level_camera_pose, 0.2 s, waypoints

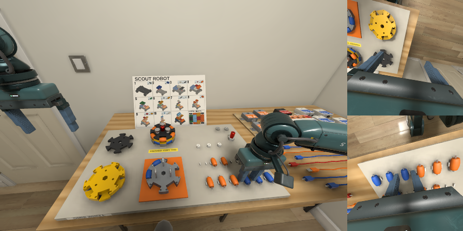R 248 381 220, 0 100 1, -100 0 -8, 32. L -347 204 260, 0 100 0, -100 0 -7, 110. Base. Head -4 32. Camera 426, 0 53 85, 100 0 0
R562595305500600501400500492032 L413551315500600500400500493110 B500500500 E500500

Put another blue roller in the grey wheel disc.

R562597305500600501400500492032 E501501
